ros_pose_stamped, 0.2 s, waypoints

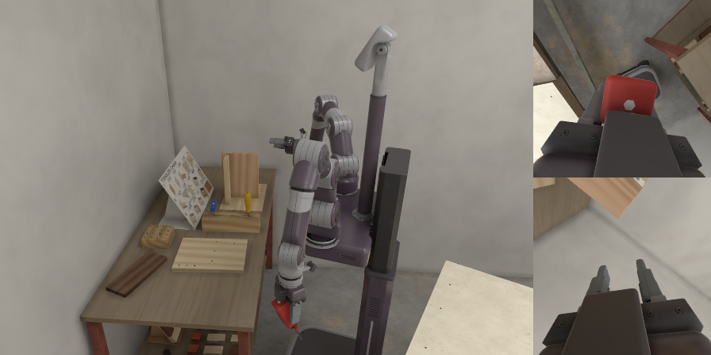R 474 -515 1088, 98 -15 -9, 17 71 68, 46. L 83 474 970, 0 0 -100, 77 -64 0, 46. Base. Camera -177 1382 1908, 31 -84 -45, -94 -34 0
right_pose: {position: {x: 0.4745, y: -0.5154, z: 1.0884}, orientation: {x: 0.324, y: 0.665, z: 0.201, w: 0.642}}
right_gripper: {position: 0.0456}
left_pose: {position: {x: 0.0825, y: 0.4739, z: 0.9704}, orientation: {x: -0.905, y: -0.426, z: -0.001, w: 0.001}}
left_gripper: {position: 0.0457}
base: {forward: 0.0000, left: 0.0000, turn_left: 0.000}

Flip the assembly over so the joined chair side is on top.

right_pose: {position: {x: 0.4799, y: -0.4990, z: 1.0582}, orientation: {x: 0.193, y: 0.701, z: 0.163, w: 0.668}}
left_pose: {position: {x: 0.0831, y: 0.4742, z: 0.9712}, orientation: {x: -0.905, y: -0.425, z: -0.002, w: 0.002}}
left_gripper: {position: 0.0358}
base: {forward: 0.0001, left: -0.0001, turn_left: 0.000}
